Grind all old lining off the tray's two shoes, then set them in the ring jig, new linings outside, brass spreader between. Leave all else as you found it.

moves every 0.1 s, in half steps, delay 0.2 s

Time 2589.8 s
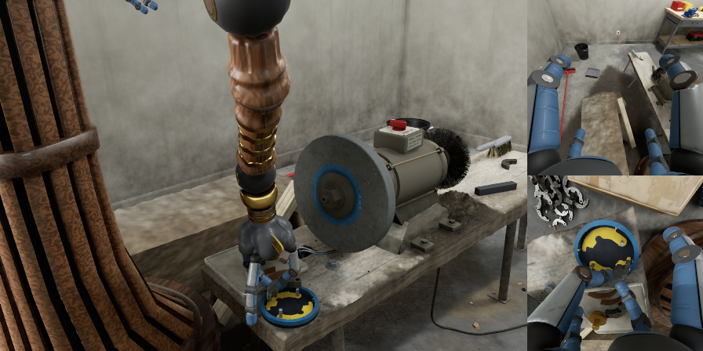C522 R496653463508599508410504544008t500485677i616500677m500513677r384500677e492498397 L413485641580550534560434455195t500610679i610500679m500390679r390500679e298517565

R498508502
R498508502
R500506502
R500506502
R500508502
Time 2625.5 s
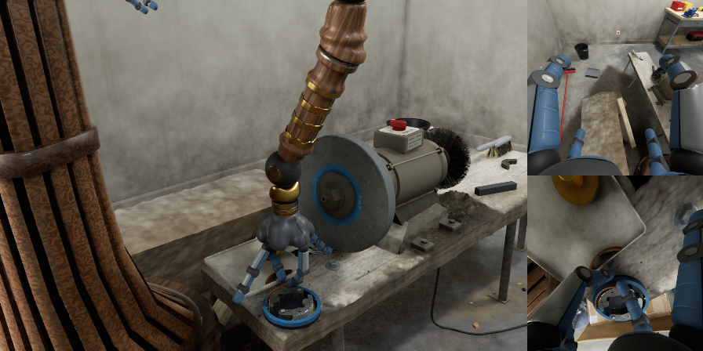C522 R504657473499600501564501423012t500484679i644500660m500516678r354500658e535491447 L413485641580550534560434455195t500610679i610500679m500390679r390500679e298517565

R500480498
R489472491
R477480480
R470494476e487502457
R477502484
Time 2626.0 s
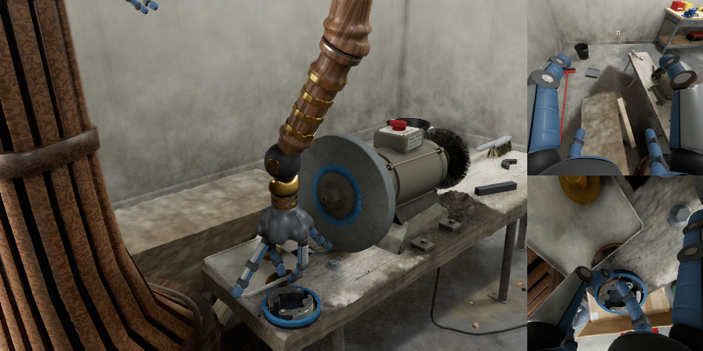C522 R503652471499600501564501423012t500484679i644500660m500516678r354500658e537487444 L413485641580550534560434455195t500610679i610500679m500390679r390500679e298517564

R492502495
hold
hold
R482502525500496500500
R467504548500494500500
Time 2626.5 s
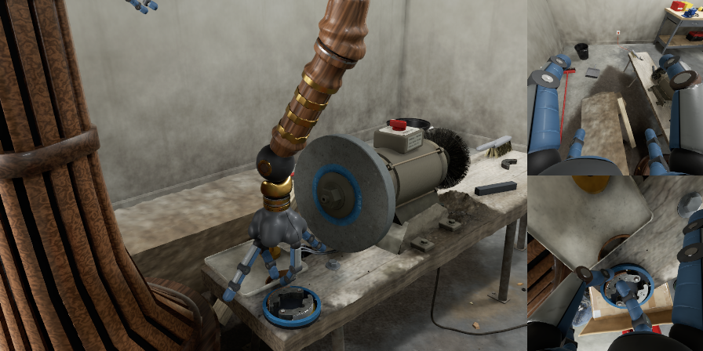C522 R500652469499600501564501423012t500484679i644500660m500516678r354500658e535488440 L413485641580550534560434455195t500610679i610500679m500390679r390500679e298517565

R466506558498494498500
R478508555498494498500e491520537
R495514546498494498500e494516534
R508518535
R509520521500498500500
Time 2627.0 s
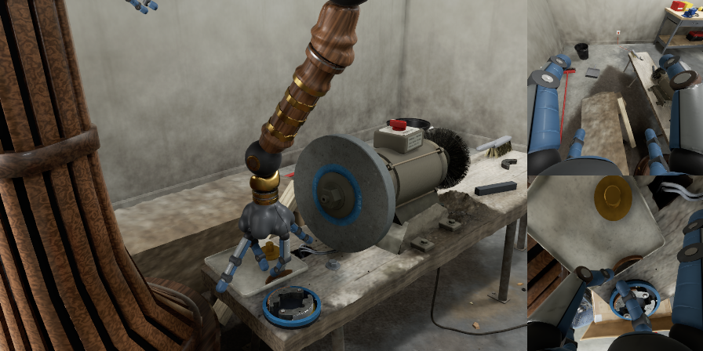C522 R494654482500600500568500427012t500484679i644500660m500516678r354500658e534493451 L413485641580550534560434455195t500610679i610500679m500390679r390500679e298517564

R503518508
R500520502
R498520500
hold
R500504502
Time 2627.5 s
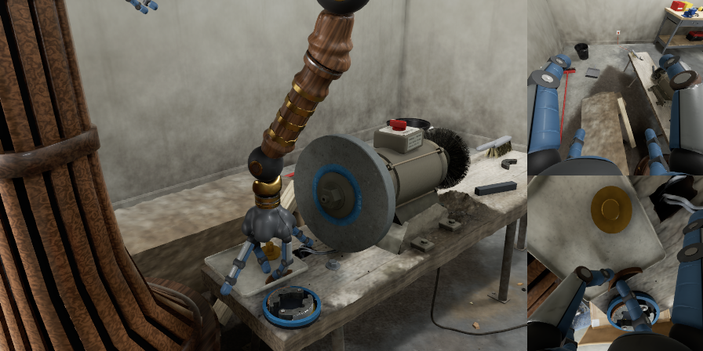C522 R495659484500600500569500428012t500484679i644500660m500516678r354500658e532496455 L413484641580550534560434455195t500610679i610500679m500390679r390500679e298517565

hold
hold
Rt500503500i502500498m500499501
R500502500t500506500m500497501
Rm500496501
R502502500500502498500t500506499m500495500
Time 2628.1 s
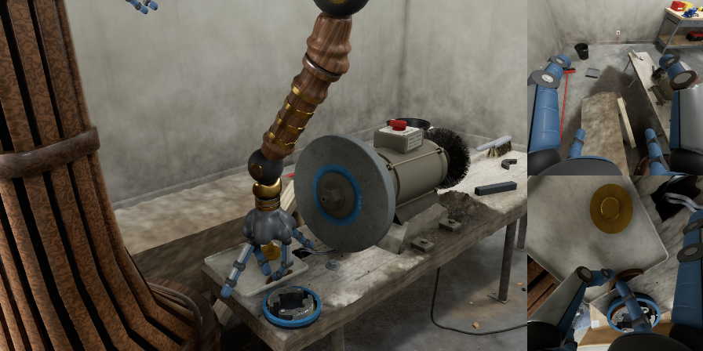C522 R495659484500600500569500428008t500486679i643500660m500514679r354500658e531496455 L413485641580550534560434455195t500610679i610500679m500390679r390500679e298517565

Rt500505500m500494500
R500502500500500500500t500504500m500494500
Rt500503498m500495497r501500501
R500500502t500507494i499500500m500488491r504500503
R498488500t500512491i496500504m500482487r508500506
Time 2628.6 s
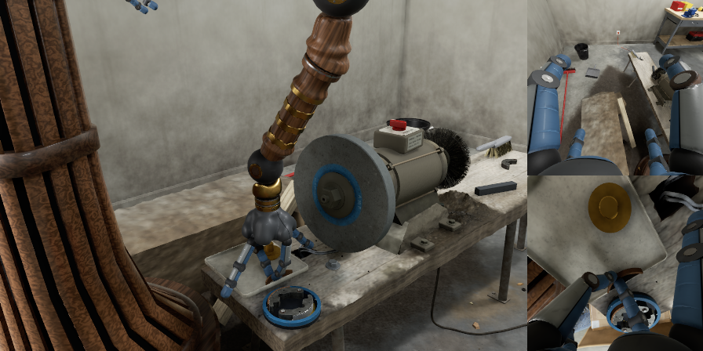C522 R495659484500600500569500427000t500491680i643500661m500510681r354500658e531496455 L413485641580550534560434455195t500610679i610500679m500390679r390500679e298517565

R496472496500504500500i493500506r508500506
R487456481500518500500i493500505r508500506e508476436
R480448465500536500500i493500505r508500506e499474406
R489456455500558500500i493500505r508500505e487478393
R499470452500574500500i493500505r508500505e470484384
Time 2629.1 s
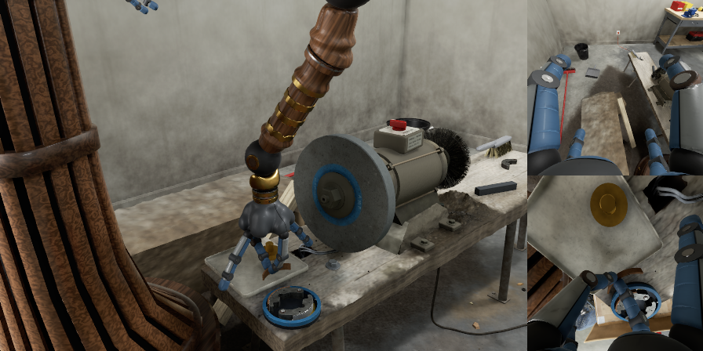C522 R493650479500600500558500418000t500492678i633500668m500509678r365500666e533491443 L414485641580550534560434455195t500610679i610500679m500390679r390500679e298517564

R511484455500584500500r508500505e450494378
R517492457500586500500i498500501r508500505e436498381
R519498459500586500500i501500499r509500505e429502393
R521498459500586500500r509500504e423504402
R523498461500586500500e418506412
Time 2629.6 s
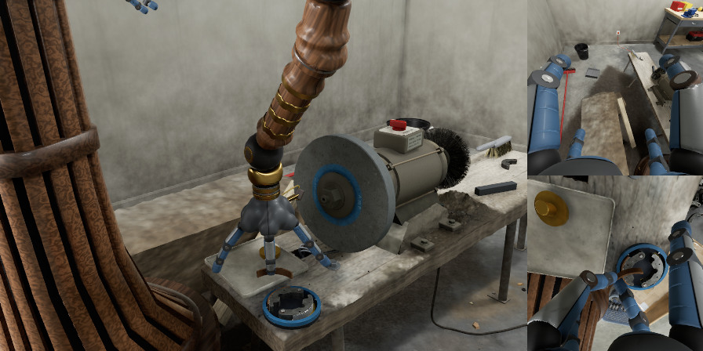C522 R496645467500600500485500401000t500492678i625500673m500509678r377500674e520490413 L413484641580550534560434455195t500610679i610500679m500390679r390500679e298517564

R525498464500588500500r505500502e415508424
R528502466500586500500e414510436
R532502466498586500500e413514448
R532504470498586500500
R534506474500586498500
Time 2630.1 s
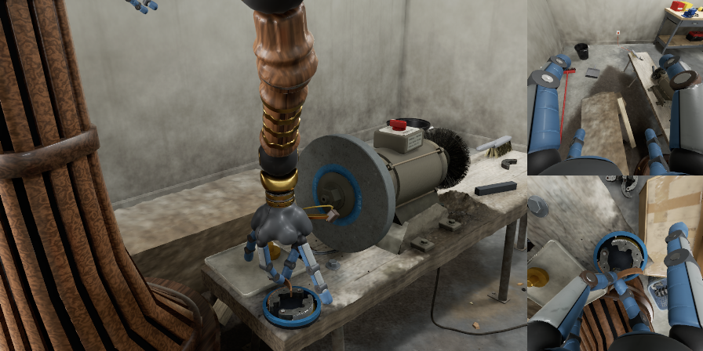C522 R504645457499600500417499445000t500492678i624500674m500509678r384500677e496493394 L413485641580550534560434455195t500610679i610500679m500390679r390500679e298517565

R538508475500586498500
R538508477498586500500
R536512478498584500500e423536507
R533516480498578498500
R525526490498558498500
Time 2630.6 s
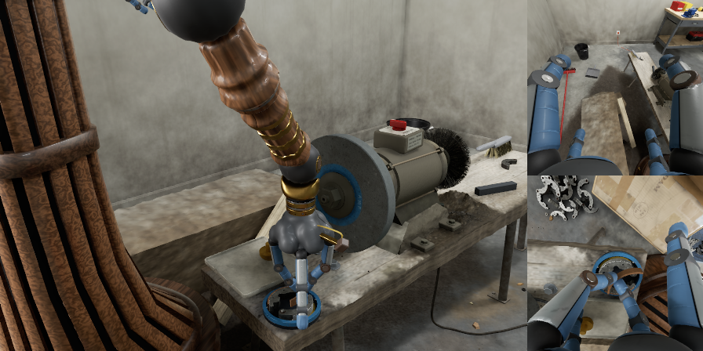C522 R514647449499600500403499524000t500492678i624500674m500509678r385500677e475501391 L413484641580550534560434455195t500610679i610500679m500390679r390500679e298517565

R512534499500534498500
R504524504500516498500
R500508502
hold
hold
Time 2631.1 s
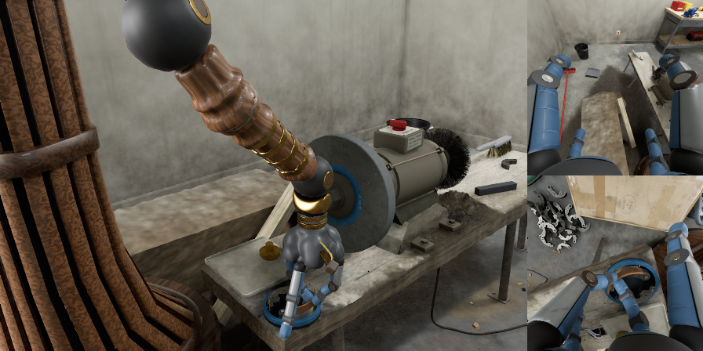C522 R517652448500600501415499553000t500492678i624500674m500509678r385500677e467507396 L414485641580550534560434455195t500610679i610500679m500390679r390500679e298517565

R500502502
R502504502498500502500
R502506504
R502508506498500502500
R500508504
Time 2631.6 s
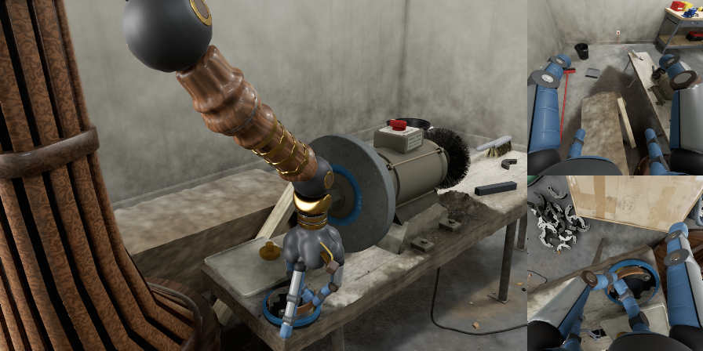C522 R518653448499600500415499553000t500492678i624500674m500509678r385500677e468508397 L414485641580550534560434455195t500610679i610500679m500390679r390500679e298517565

R500508502498500500500
R500508502
R500508502
R500508502
hold
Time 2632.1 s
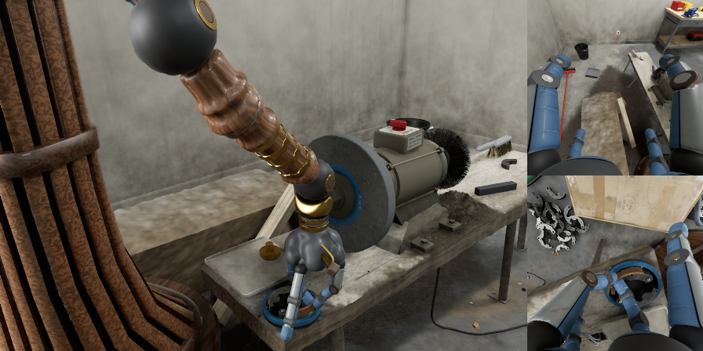C522 R518655448499600499415500553000t500492678i624500674m500509678r385500677e469509399 L413485641580550534560434455195t500610679i610500679m500390679r390500679e298517565

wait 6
Rt500510494i506500496
Rt500505497i502500499m500492495
R498500500t500499500i501500500m500501500
hold
R498502502t500499500i499500500m500501500
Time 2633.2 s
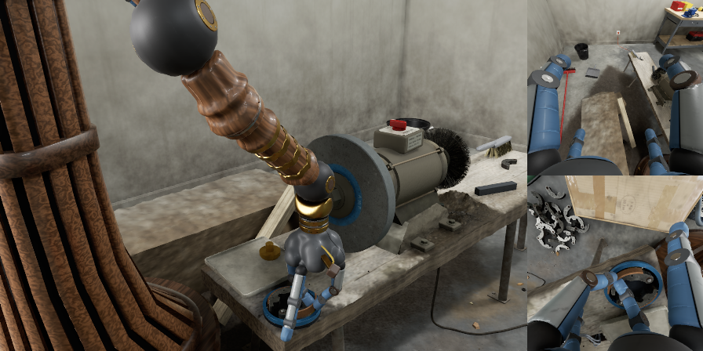C522 R518655448499600499415500553000t500492678i625500674m500510678r385500677e469509399 L413485641580550534560434455195t500610679i610500679m500390679r390500679e298517565

Rt500498500i499500501m500502500
Rt500496500i501500500m500504500r496500498
Rt500495499i500500501m500505500
Rt500497499i502500499m500505500
Rt500499500
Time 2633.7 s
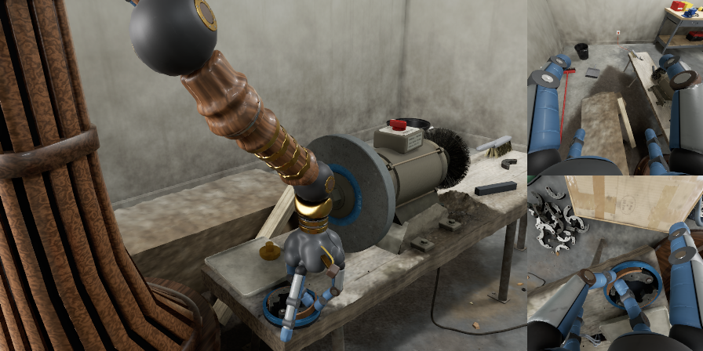C522 R518656448499600499415500553006t500487678i625500674m500513678r382500676e469509399 L413485641580550534560434455195t500610679i610500679m500390679r390500679e298517565

Ri503500498m500501500
hold
hold
hold
Ri499500501
R500500502
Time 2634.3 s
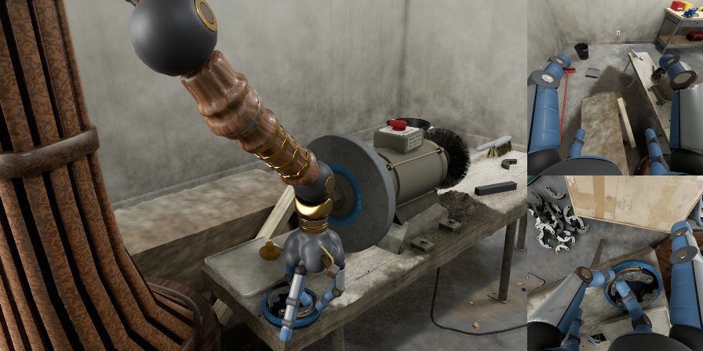C522 R518656448499600499415500553010t500486678i627500672m500516678r381500675e469509399 L413485641580550534560434455195t500610679i610500679m500390679r390500679e298517565

R500498502i499500500
Ri507500495m500500501r490500495
Rt500499501i511500493r482500490
R498500502i514500490r481500488
Rt500499500i511500492r484500489
Ri509500492r489500492
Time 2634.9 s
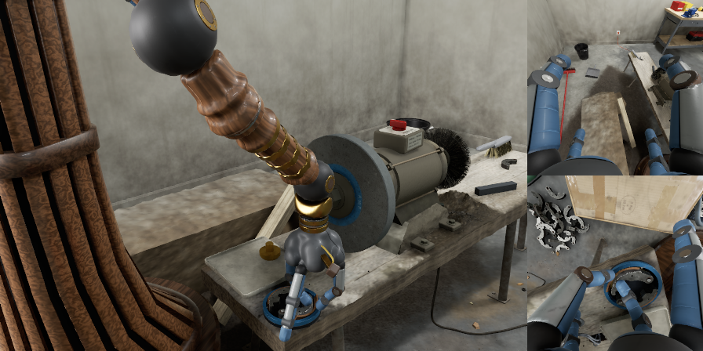C522 R518655448499600499415500553011t500485679i636500666m500516679r366500667e469509399 L413485641580550534560434455195t500610679i610500679m500390679r390500679e298517565

Rr493500494
R500498502500504500500r497500497
R500490502500514500500r498500498
R502482506500526500500i501500499r497500497
R505484516500540498500i501500499r497500497
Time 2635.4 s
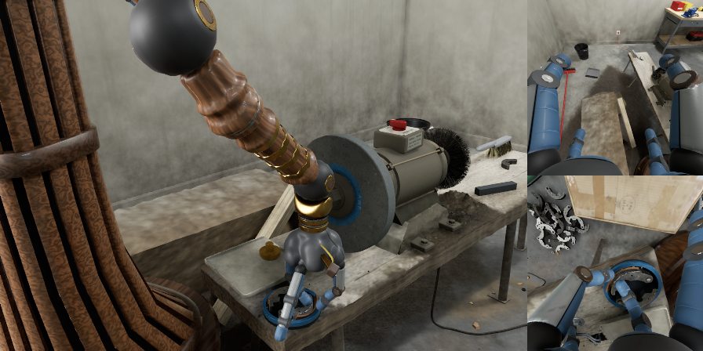C522 R518655448499600499417500555011t500485679i645500658m500516679r358500661e468509398 L413485641580550534560434455195t500610679i610500679m500390679r390500679e298517565

R510492527500550498500r495500496
R514500535500548498500r497500497
R513508537500538498500
R510516529500522500500r495500496
R505520516500510500500r495500496
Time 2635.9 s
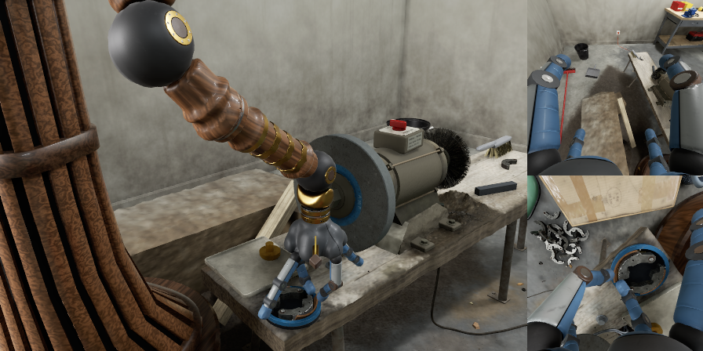C522 R520652454500600500444500583011t500485679i646500657m500516679r358500661e459515405 L413485641580550534560434455195t500610679i610500679m500390679r390500679e298517565

R502520506
R500518502
R500512498
R502504498
R502500498
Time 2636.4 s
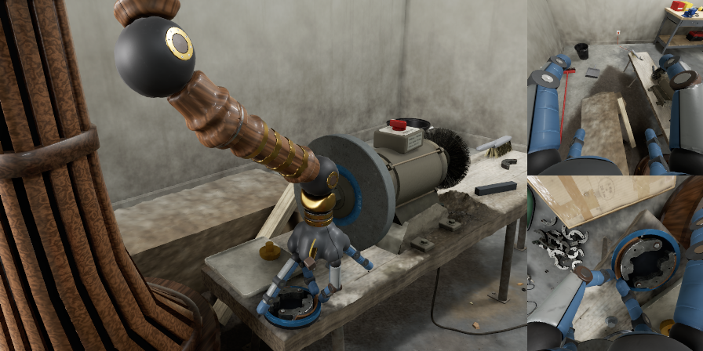C522 R522657457500600500450500587011t500485679i646500657m500516679r354500658e460518410 L413485641580550534560434455195t500610679i610500679m500390679r390500679e298517565

R500500498
R500502498
R500502498
R500500498
R500500498
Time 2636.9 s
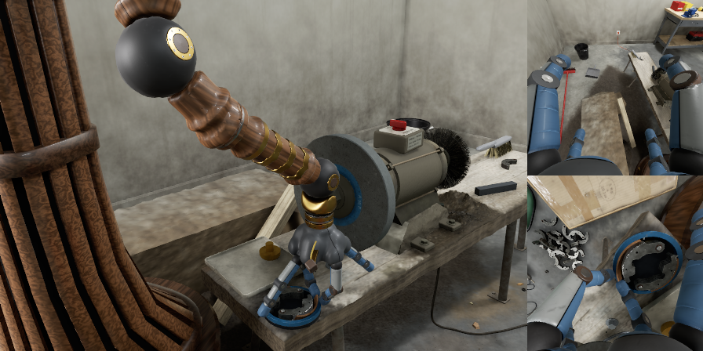C522 R522657456500600500450500587011t500485679i646500657m500516679r354500657e460518409 L413485641580550534560434455195t500610679i610500679m500390679r390500679e298517565

hold
hold
hold
R498502500
hold
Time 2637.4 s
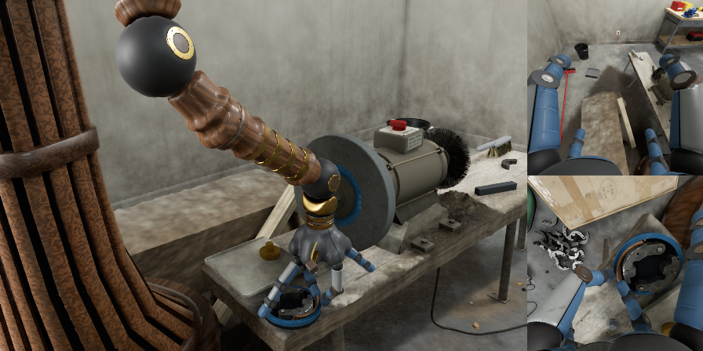C522 R522657455500600500450500587011t500485679i646500657m500516679r354500657e460518409 L413485641580550534560434455195t500610679i610500679m500390679r390500679e298517565

R498502502
R498502504
R500500506
R499498508
R499492508
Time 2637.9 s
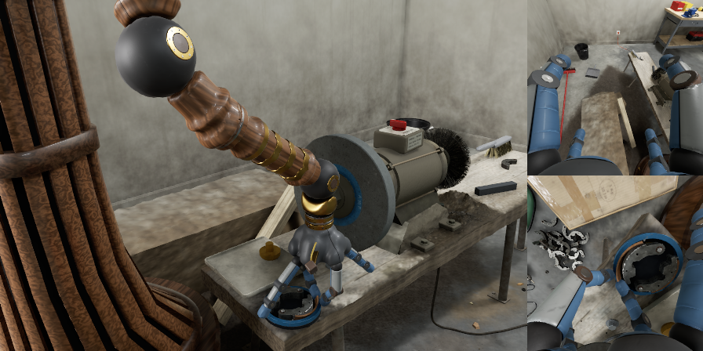C522 R522657456500600500450500587011t500485679i646500657m500515679r354500657e460518409 L413485641580550534560434455195t500610679i610500679m500390679r390500679e298517565

R498484504
R492478495
R487476487
R479482479
R478490474
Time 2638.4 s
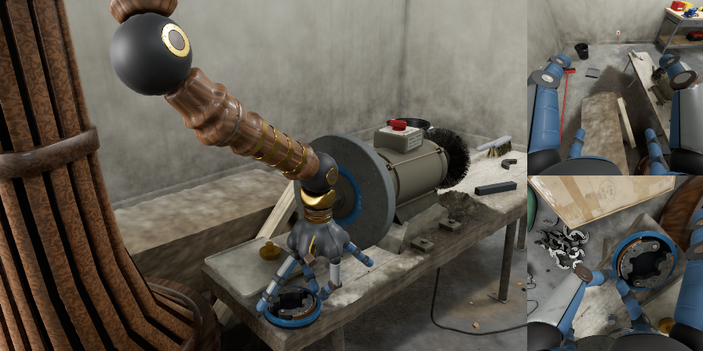C522 R520652454500600500450500587011t500485679i646500657m500515679r354500657e458516405 L413485641580550534560434455195t500610679i610500679m500390679r390500679e298517565

R485496483
R494500496
hold
hold
R466488530498492500500t500497500m500503500
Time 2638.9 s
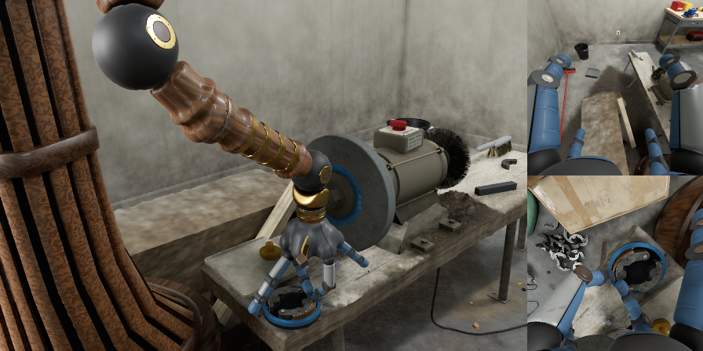C522 R518651451500600500450500587011t500485679i646500657m500515679r354500657e456514402 L413485641580550534560434455195t500610679i610500679m500390679r390500679e298517565

R432476557498482500500t500491500m500509500
R421472573500476498500t500488500m500512500
R424476579500474500500
R432480587500468502500
R437484596500464502500e515512519
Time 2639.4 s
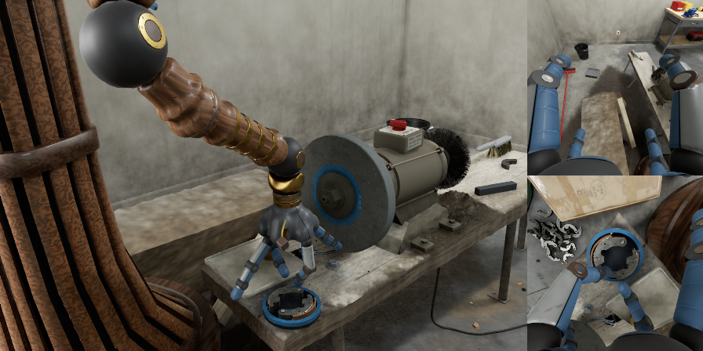C522 R502645465501600500437501578031t500474678i646500657m500525678r354500657e452512400 L413484641580550534560434455195t500610679i610500679m500390679r390500679e298517565

R443488602500462502500
R451490605500464500500
R473496602500470500500
R493504598500478502500
R512510593500484502500
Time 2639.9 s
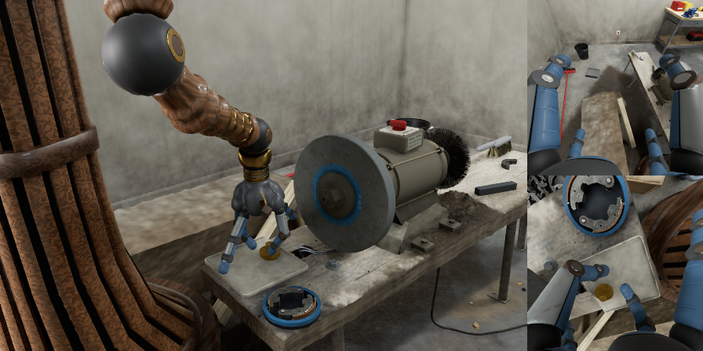C522 R489642495501600500414501551035t500472679i646500657m500527679r354500657e458518410 L413485641580550534560434455195t500610679i610500679m500390679r390500679e298517565

R522512586500488500500
R524522564500492500500
R519528539500496500500
R511520519
hold
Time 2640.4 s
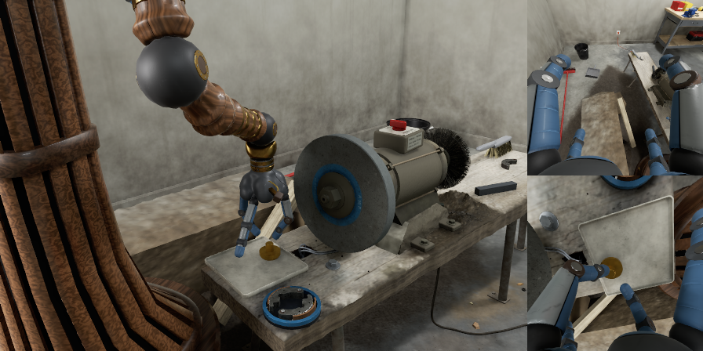C522 R494646511499600499410500544035t500472679i646500657m500527679r354500657e461527428 L414485641580550534560434455195t500610679i610500679m500390679r390500679e298517565

R500502500500500498500
hold
R500506500
R500522500
R502538502
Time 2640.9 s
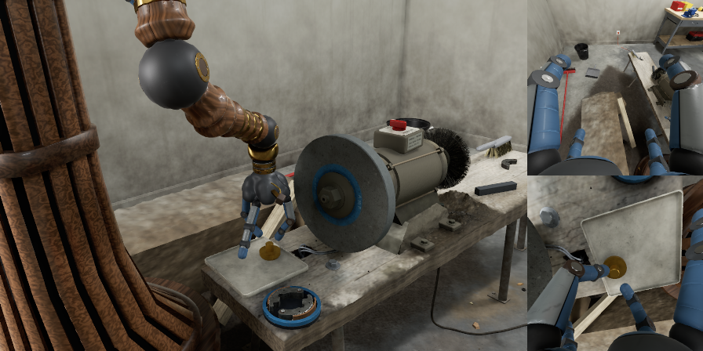C522 R494647512500600500410500543035t500472679i646500657m500527679r354500657e461527429 L413485641580550534560434455195t500610679i610500679m500390679r390500679e298517564

R502540502
R500532502
R498518500
R500506500
hold
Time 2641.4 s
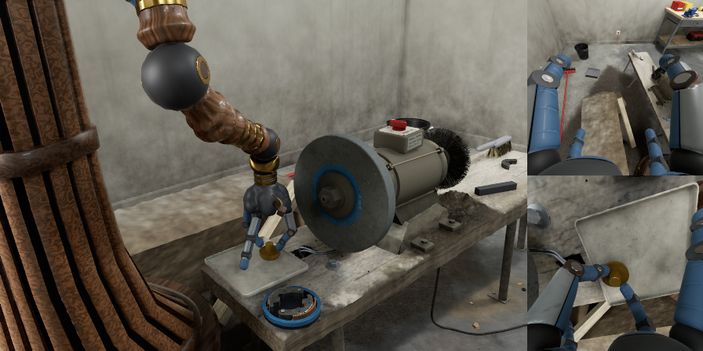C522 R495655512500600500410500543035t500472679i646500657m500527679r354500657e461528433 L413485641580550534560434455195t500610679i610500679m500390679r390500679e298517564

hold
R498502502502500500500t500502500m500497500
Rt500504500m500495500
Rt500504500
R500500502t500504500m500495500
Rt500504500m500495500
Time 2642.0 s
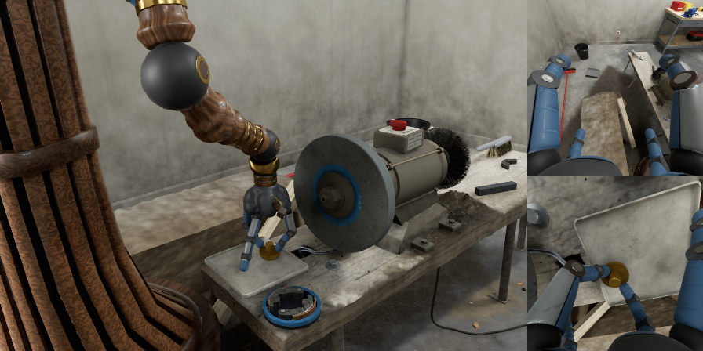C522 R494655512500600501410500543030t500475679i646500657m500525679r354500657e461528432 L413485641580550534560434455195t500610679i610500679m500390679r390500679e298517564

R500502502t500504500m500495500
Rt500504500m500495500
R500500502t500504500m500499499
R498486500t500504500m500500499
R494470496t500504497i499500501m500491495r501500501
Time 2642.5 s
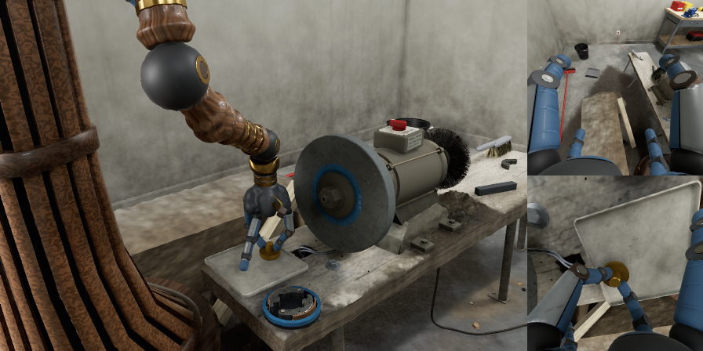C522 R495655512500600501410500543019t500480679i646500657m500519680r354500657e461528432 L413485641580550534560434455195t500610679i610500679m500390679r390500679e298517564

R485454481t500512492i495500505m500478488r504500504
R475448460t500519487i492500506m500468480r507500506
R477460430t500517489i492500506m500473481r508500507
R485478429t500493506i504500497m500510508r497500497
R493494461t500495506m500508508
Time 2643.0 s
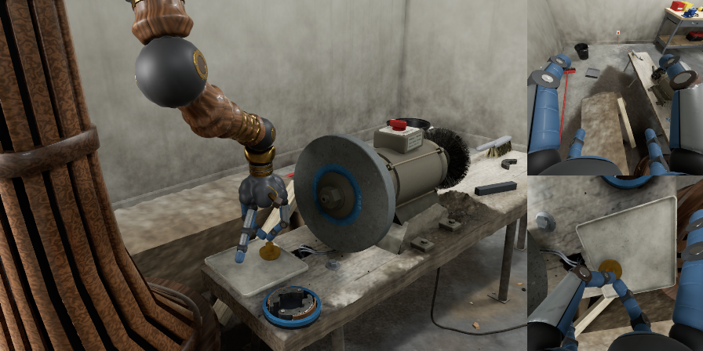C522 R491645506501600501410500543000t500490673i640500662m500504671r358500661e461522418 L413485641580550534560434455195t500610679i610500679m500390679r390500679e298517564

Rt500496505m500507507
Rt500503502m500500503
Rt500506500m500496501
R500502500t500506500m500495500
R500502504t500497499m500505499r495500496
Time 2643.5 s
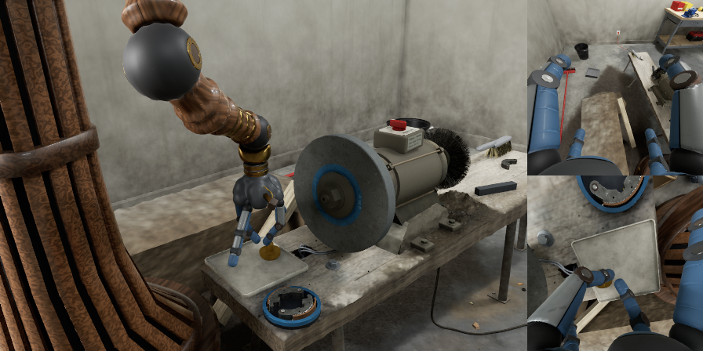C522 R490643498500600501410500543004t500487680i646500658m500511679r358500661e461520414 L413485641580550534560434455195t500610679i610500679m500390679r390500679e298517565

R503504516t500489499m500512499
R506506526t500484499m500517499
R508506529t500487500m500515500r499500499
R506508528m500509501
R506508528
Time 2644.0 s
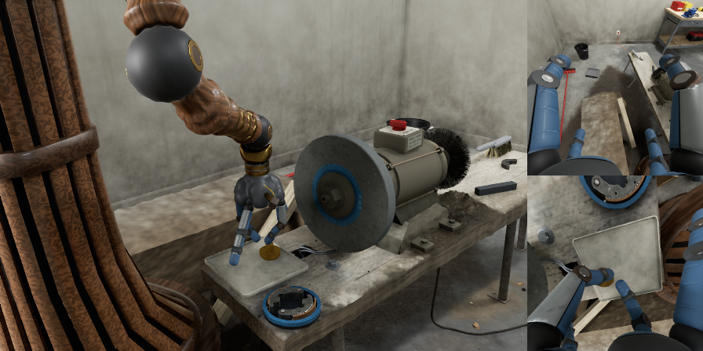C522 R491643502500600501410500544022t500478678i646500658m500520678r354500658e461522418 L413485641580550534560434455195t500610679i610500679m500390679r390500679e298517565

R508506529
R508506527498500500500m500501500
R506510526
R506514523
R507516519
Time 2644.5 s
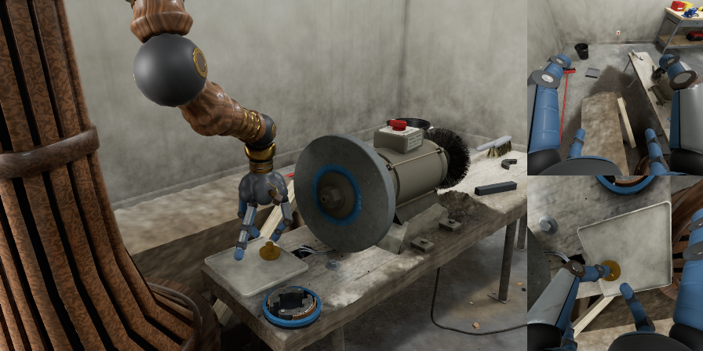C522 R493645509500600500410500543033t500473679i646500658m500526679r354500658e461525425 L413485641580550534560434455195t500610679i610500679m500390679r390500679e298517564

R507518513
R505516508
R502510504
hold
hold
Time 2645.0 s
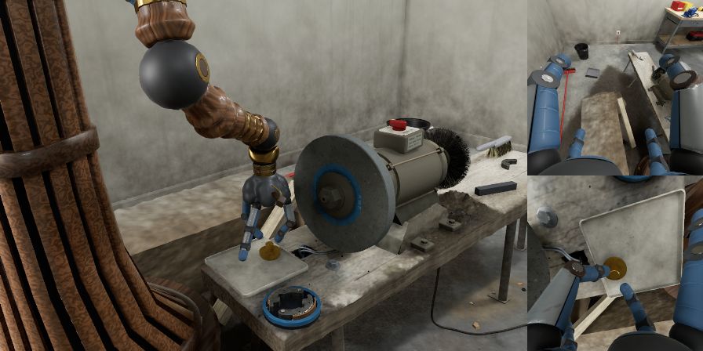C522 R494649512500600500410500543034t500473679i646500658m500527679r354500658e461527430 L413485641580550534560434455195t500610679i610500679m500390679r390500679e298517564

R500516500
R500530500
R500534500
R500528502
R498516502
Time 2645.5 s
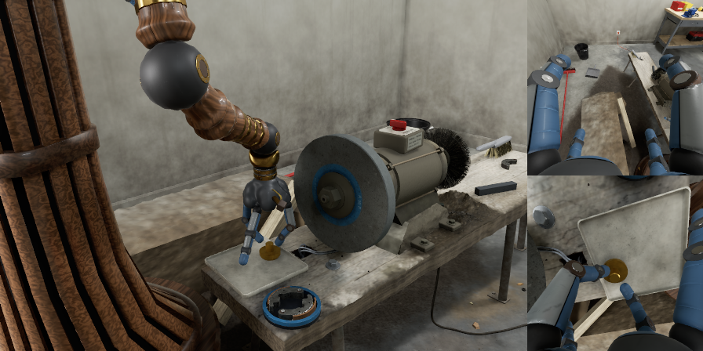C522 R495653512500600500410500543034t500473679i646500658m500527679r354500658e461528432 L413485641580550534560434455195t500610679i610500679m500390679r390500679e298517564

hold
hold
hold
Rt500502500m500497500
Rt500505500m500495500
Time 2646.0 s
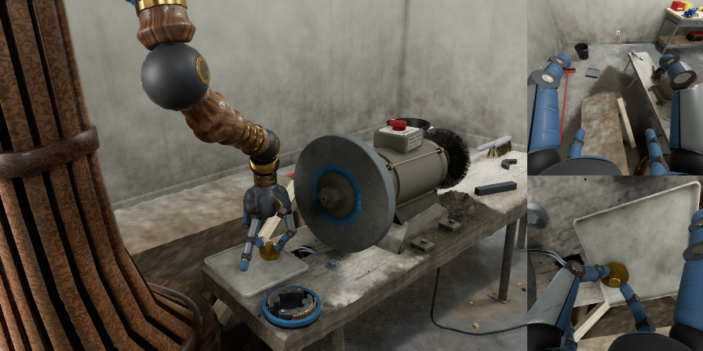C522 R494656512500600500410500543033t500474679i646500658m500526679r354500658e461528433 L413485641580550534560434455195t500610679i610500679m500390679r390500679e298517564

R500502502
Rt500505500m500495500
Rt500505500m500495500
Rm500495500
Rt500505500m500495500
Rt500504497m500493496
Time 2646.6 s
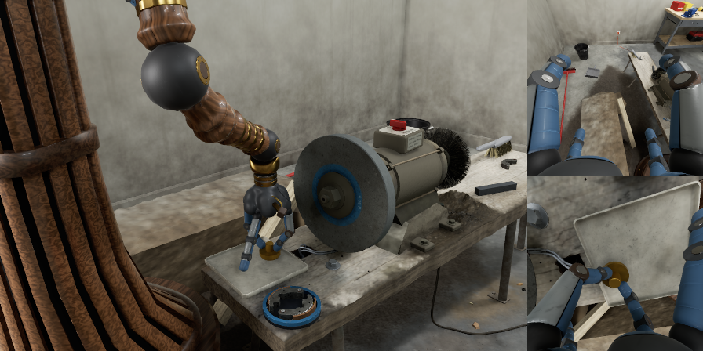C522 R494656512500600500410500543020t500480679i646500658m500520679r354500658e461528433 L413485641580550534560434455195t500610679i610500679m500390679r390500679e298517564

Rt500514491i495500504m500478486r504500504
R500502502t500523484i493500506m500466475r507500506
Rt500526482i492500506m500463472r507500506
Rt500525483i492500506r508500506
Ri492500506r508500506
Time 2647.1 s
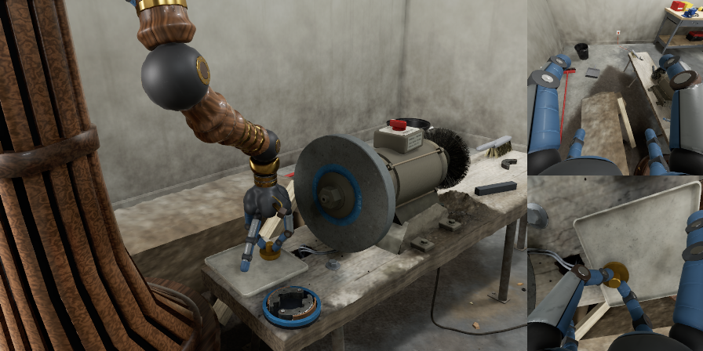C522 R495656512500600500410500543015t500483678i640500663m500517678r360500662e461529433 L414485641580550534560434455195t500610679i610500679m500390679r390500679e298517564

Ri492500505r508500506
Ri492500505r508500505
Ri492500505r508500505
Ri492500505r507500504
Ri491500505r508500504
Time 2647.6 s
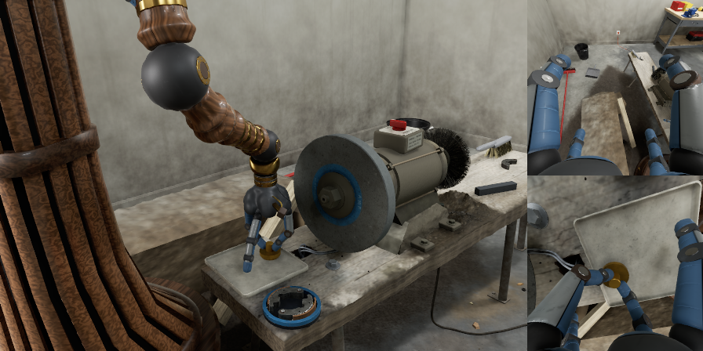C522 R495656512500600500410500543014t500483677i627500671m500517678r372500671e461528433 L413485641580550534560434455195t500610679i610500679m500390679r390500679e298517564

Ri491500504
Ri493500503r506500503
R500498502i495500502r506500503
hold
R500498500
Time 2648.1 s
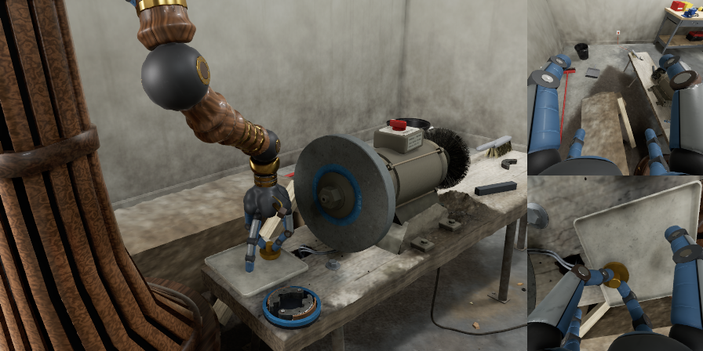C522 R495656512500600500410500543014t500483677i616500676m500517678r382500676e461528433 L413485641580550534560434455195t500610679i610500679m500390679r390500679e298517564

hold
hold
R498486502
R494470498
R485454481
